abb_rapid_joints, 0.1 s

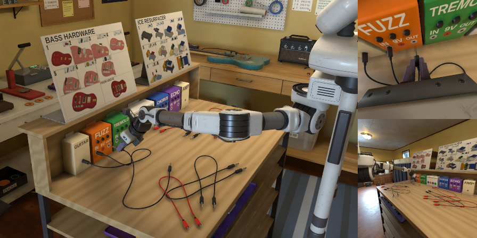R joints -68 99 103 86 94 42 -23, 892 252 903, 62 -1 -79, -1 -100 1, 12. Torso joints 621. Base. Camera 67 1304 1600, 43 -81 -39, -87 -48 3
MoveAbsJ [-68.1,98.9,103.0,86.1,93.8,41.5,-23.0], vmax, fine, tool0;
g_MoveTo 12.1;
Set_torso [620.9];
Set_base [0.0,0.0,0.0];

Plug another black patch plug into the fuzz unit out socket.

MoveAbsJ [-67.7,98.9,103.2,85.8,94.4,41.3,-23.3], vmax, fine, tool0;
g_MoveTo 0.0;
Set_base [-0.1,0.0,0.0];
